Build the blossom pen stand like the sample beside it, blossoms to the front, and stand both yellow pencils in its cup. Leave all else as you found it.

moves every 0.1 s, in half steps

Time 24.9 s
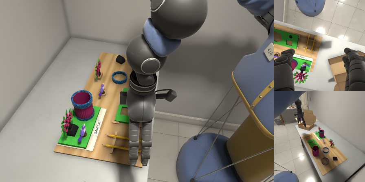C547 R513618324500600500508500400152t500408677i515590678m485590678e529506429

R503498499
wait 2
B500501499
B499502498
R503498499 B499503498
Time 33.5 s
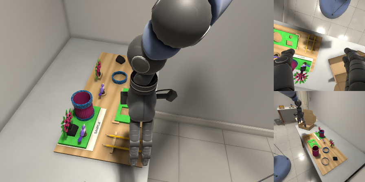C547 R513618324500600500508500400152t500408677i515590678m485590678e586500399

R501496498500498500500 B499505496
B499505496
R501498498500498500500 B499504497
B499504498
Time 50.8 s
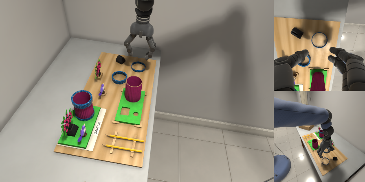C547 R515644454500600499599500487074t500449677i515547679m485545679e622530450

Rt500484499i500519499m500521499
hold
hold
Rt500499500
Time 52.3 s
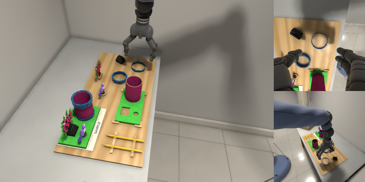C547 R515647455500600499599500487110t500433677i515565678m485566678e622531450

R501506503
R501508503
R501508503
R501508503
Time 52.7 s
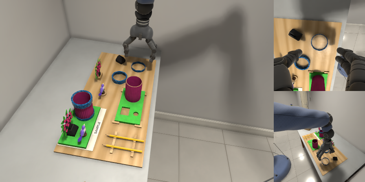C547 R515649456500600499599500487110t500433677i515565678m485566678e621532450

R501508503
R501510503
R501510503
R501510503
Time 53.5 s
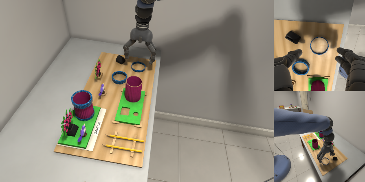C547 R515655459500600500599500487110t500433677i515565678m485566678e621536451

R501508503
R501506503
R501506503
R502506501
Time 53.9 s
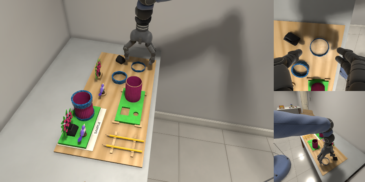C547 R515657460500600500599500487110t500433677i515565678m485566678e621537451

R502506501
R502504501
R500502500
R500502500
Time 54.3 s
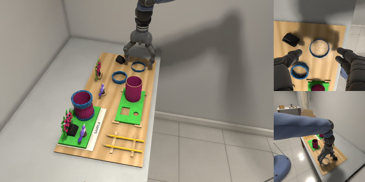C547 R515658461500600500599500487110t500433677i515565678m485566678e620538452

hold
R501500498
hold
hold
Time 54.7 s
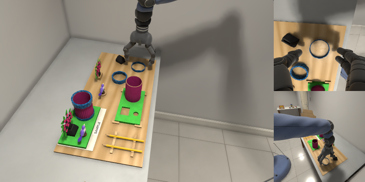C547 R515659461500600500599500487110t500433677i515565678m485566678e620538452

hold
R501508498t500506500i500495500m500495500
R501520498
R501528498501500498500i500494500m500495500
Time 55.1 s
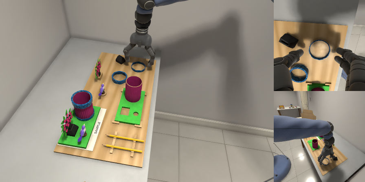C547 R515662461500600500599500487101t500438677i515561678m485562678e620540452

R501530496i500494500m500495500
R501526496t500501500i500495500m500495500
R501518498t500502500i500495500m500495500
R501508498t500503500i500495500m500495500
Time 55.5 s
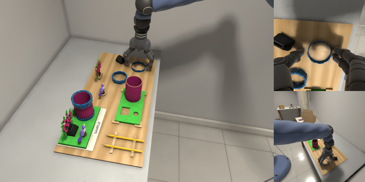C547 R515668461501600500599499487093t500440676i515555678m485556678e618543452

Rt500504500i500495500m500495500
Rt500504500i500495500m500495500
Rt500504500i500495500m500495500
Rt500504500i500495500m500495500
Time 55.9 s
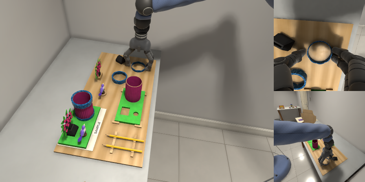C547 R515668461501600500599499487083t500444676i515549678m485550678e618544452

Rt500505500i500495500m500495500
Rt500505500i500495500m500495500
Rt500505500i500495500m500495500
Rt500499500i500500501m500495500
R503494499t500502500i500499500m500499500
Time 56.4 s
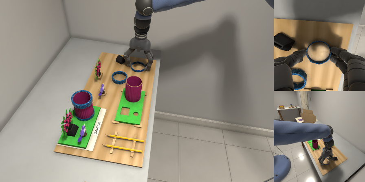C547 R515668461501600500599499487076t500447677i515546678m485545678e618544452

R501480498t500502500m500501500
R501462498m500501500e498480493
R501436498
R500414494
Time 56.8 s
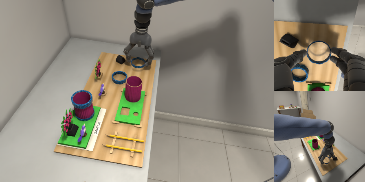C547 R515659461500600500599500487075t500448677i515546678m485546678e619539451

R498406472
R496408448m500499500
R491430422
R490454400
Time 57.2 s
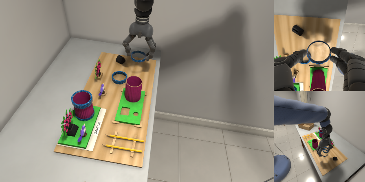C547 R514642448500600501599500487075t500448677i515546678m485546678e621529449

R488468391t500502500e478482478
R490468388e476480476
R489466389e476480476
R491466390
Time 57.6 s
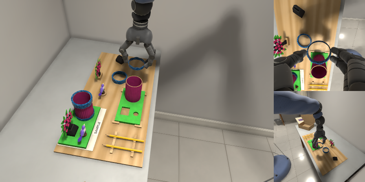C547 R512636425500600501599500487075t500448677i515546678m485546678e617524444

R489466389m500498500
R489474398e470466461
R493494418i500498500e472472464
R495514436m500499500e475498479
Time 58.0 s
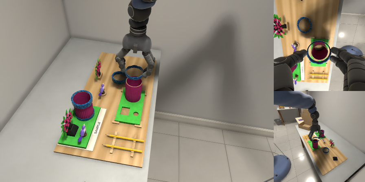C547 R510633405501600501599500487074t500448677i515545678m485545678e611517436

R498524468e484518497
R499522489i500499500e491518503
R503514497e496514505
R501504496
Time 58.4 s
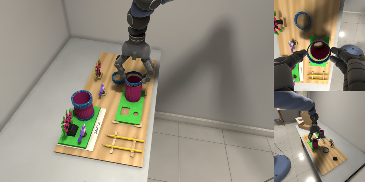C547 R509637403501600500599499487074t500449677i515545678m485545678e608519436

hold
Rt500502500
hold
hold
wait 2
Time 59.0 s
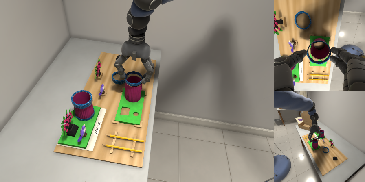C547 R509637402501600500599499487074t500449677i515545678m485545678e608519436

R503498497499500502500t500501500
R507500498501500504500
R511502497501500509500t500499500i500501500m500501500
R514500496501500511500
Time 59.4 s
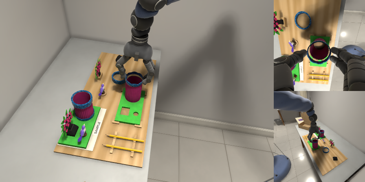C547 R511638402496600501599504487075t500448677i515546678m485546678e611520438

R511500497501500511500
R505504497
R501506496501500503500
R499506496
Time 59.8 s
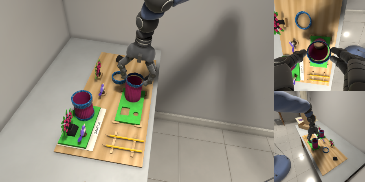C547 R511640402492600501599508487076t500448677i515546678m485546678e614521441

R497502497
R494500498
R494498498499500497500
R496500499497500495500
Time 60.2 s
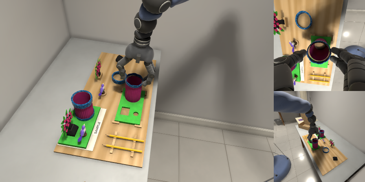C547 R510640402493600500599507487076t500448677i515546678m485546678e613522441

R499502497498500493500
R499504497501500492500
R499504497500500494500
R501506498499500496500
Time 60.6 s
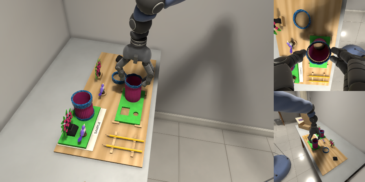C547 R510642402498600500599502487076t500448677i515546678m485546678e610522438

R503508499499500496500
R503508497
R501508496501500498500
R501508498
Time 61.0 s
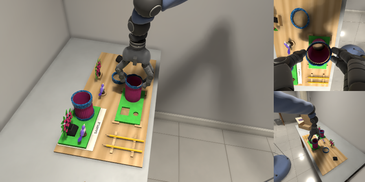C547 R510644402501600499599499487076t500448677i515546678m485546678e608524438

R501504498
hold
hold
Rt500495500i500507500m500507500
hold
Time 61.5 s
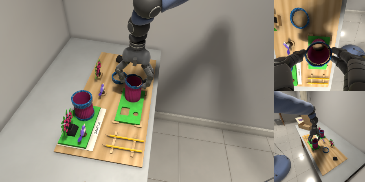C547 R510645402501600499599499487079t500447677i515548678m485548678e608524438

R501498498t500497500
Rt500501500
hold
R499496497
hold
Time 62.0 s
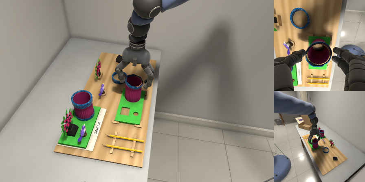C547 R510645402501600499599499487086t500445677i515553678m485553678e608524438

R499494497501500504500
R501492498501500511500
R503490499501500515500
R505490497501500517500
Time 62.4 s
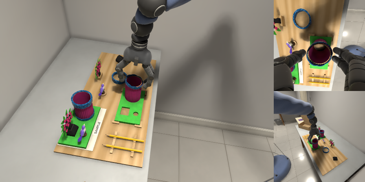C547 R509644403494600500599506487086t500445677i515553678m485553678e612524441

R505490497500500515500
R504490495500500515500
R503492497500500513500e526502517
R503494497499500508500
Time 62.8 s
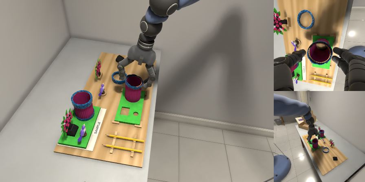C547 R510642403484599500598516487086t500445677i515553678m485553678e619524445

hold
hold
hold
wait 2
R503498499
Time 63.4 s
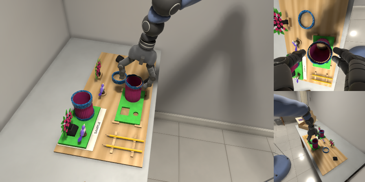C547 R510642403482598500598518487086t500445677i515553678m485553678e620524446

hold
hold
R501498496499500504500t500501500i500498500m500498500
R501498496500500506500i500499500m500499500
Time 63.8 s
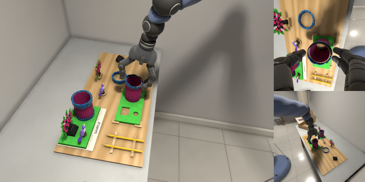C547 R510642403481598499597519487085t500445677i515553678m485553678e621525447

Rt500502500i500499500m500499500
R501496496499500502500t500501500
Rt500501500i500499500m500499500
Rt500503500i500497500m500497500
